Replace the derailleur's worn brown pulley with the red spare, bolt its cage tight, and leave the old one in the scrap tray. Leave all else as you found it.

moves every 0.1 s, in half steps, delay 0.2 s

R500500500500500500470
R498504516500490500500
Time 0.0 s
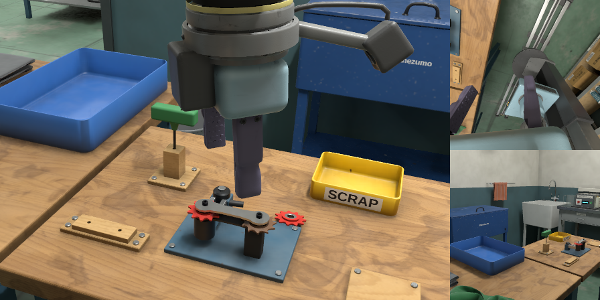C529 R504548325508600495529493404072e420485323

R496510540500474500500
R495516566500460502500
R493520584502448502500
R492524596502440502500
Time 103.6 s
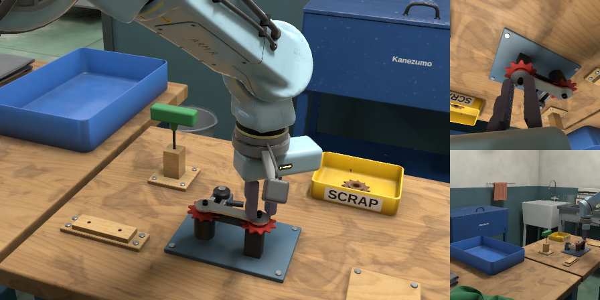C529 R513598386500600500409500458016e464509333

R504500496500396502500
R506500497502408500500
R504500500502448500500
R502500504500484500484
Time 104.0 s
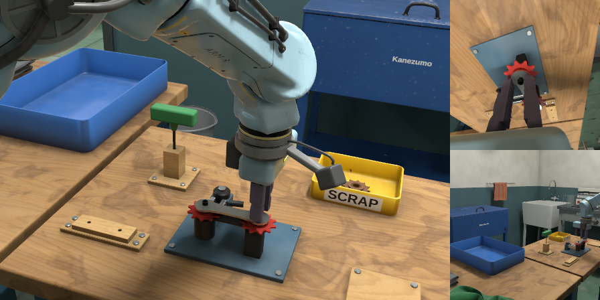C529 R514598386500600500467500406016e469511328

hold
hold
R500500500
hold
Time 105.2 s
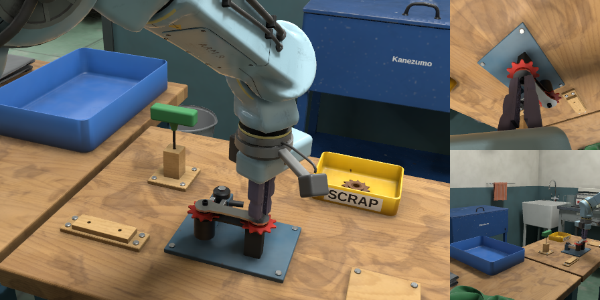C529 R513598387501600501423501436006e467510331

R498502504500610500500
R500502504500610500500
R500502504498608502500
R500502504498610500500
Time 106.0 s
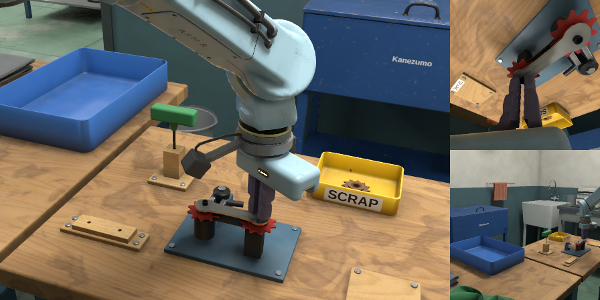C529 R514598388500600500445500583006e458508342

R504502502500612502500
R504502500500612500500e487504523
R504502500500616500500
R504502498500618500500
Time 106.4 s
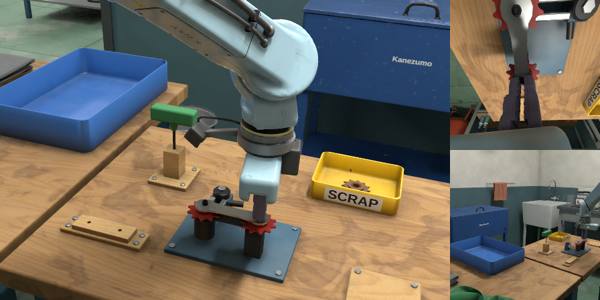C529 R514598388500600500526500597006e454508349

R502502498500618500500
R502502498500618500500
R502502498500616500500
R500502496500618500500
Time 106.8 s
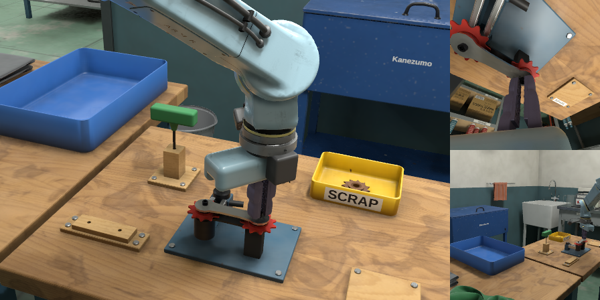C529 R515598387500600500592500540006e450509355

R500502496500614500500
R498502496500616500500
R498502498500604500500
R500502498500558500500
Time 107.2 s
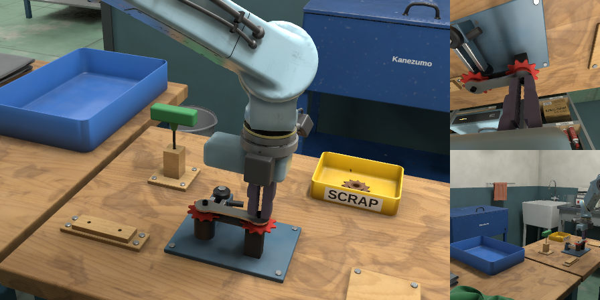C529 R515598387500600500588500453006e446512362

hold
hold
R500502498498500500510
R502500498500492500500
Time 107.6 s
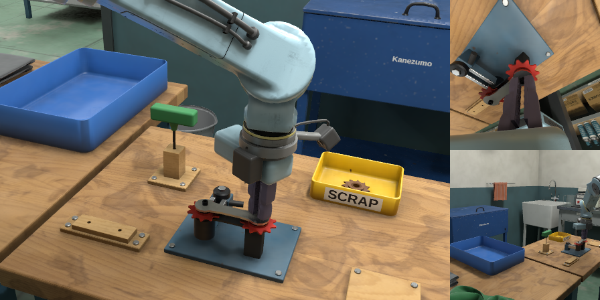C529 R515598386500600500565500424006e443514367

R504500498500450500500
R506502501500404500500
R506502503500384498500e527484459
R501500506500382500500
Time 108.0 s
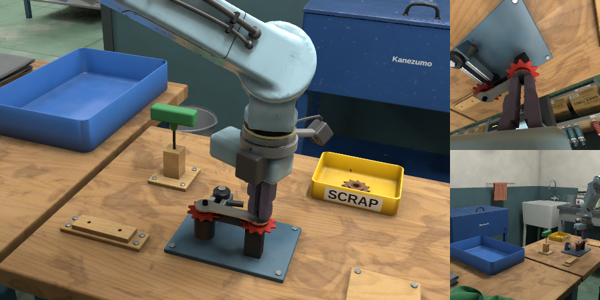C529 R515598386500600500582500443009e444513365

R499498506500382500500
R499500506500382500500
R497498506500384500500
R497500506500382500500
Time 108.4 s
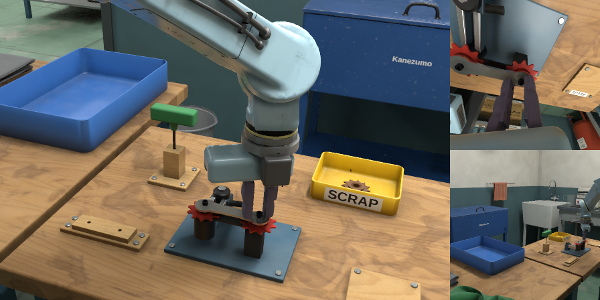C529 R515598388500600500596500530016e449510357

R496500504500384500500
R496500502500382500500
R494500501500384500500
R494500501500384500500
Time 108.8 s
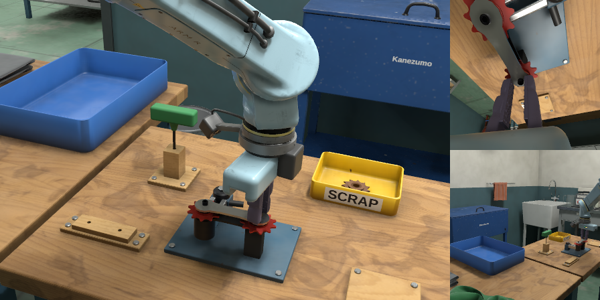C529 R515598388500600500536500593016e453509351

R494500499500384500500
R494500497500388500500
R494500495500390500500e522498466
R496500496500390500500
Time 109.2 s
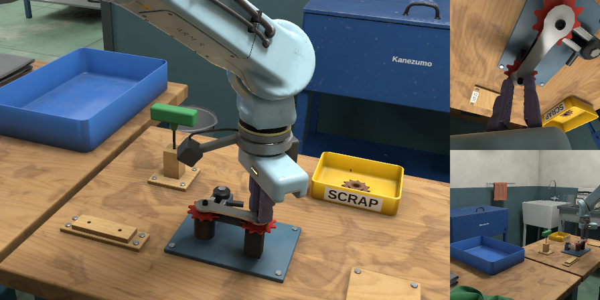C529 R513598388500600500451500587016e457508345

R499502494500390500500
R496500496500390500500
R499500494500390500500
R501500494500394500500
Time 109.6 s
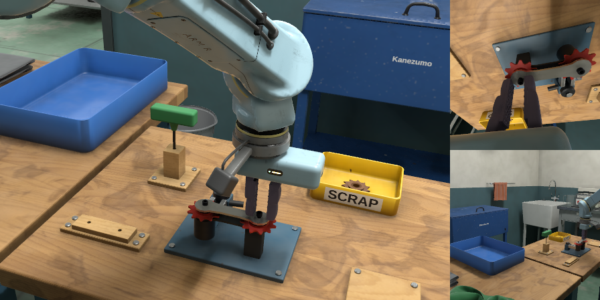C529 R513598387500600500402500520016e461508338

R503500494500394500500
R503500494500392500500
R505500494500392500500
R504500496500394502500
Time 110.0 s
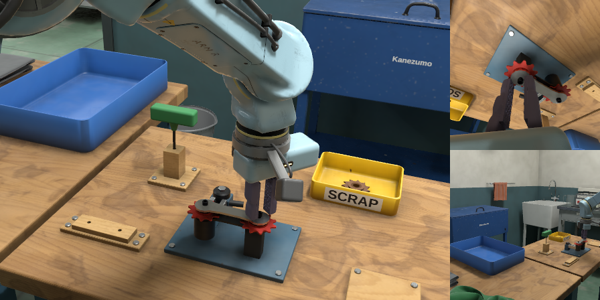C529 R513598386500600500418500443016e465509332

R506500499500402502500
R504502500502442500500
R502500502502482500484
R500500502500498500500
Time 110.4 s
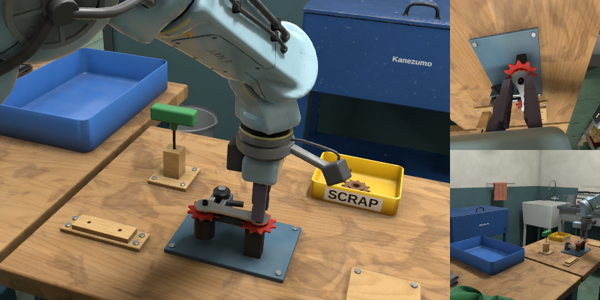C529 R514598386500600500478500402016e470511328

hold
hold
hold
hold
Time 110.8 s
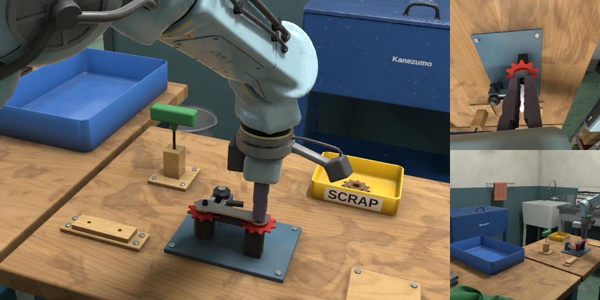C529 R514598386500600500481500402007e470511327

R500502498500512500500
R498502500500550500500e495498506
R496502500500588500500
R496502500498606502500
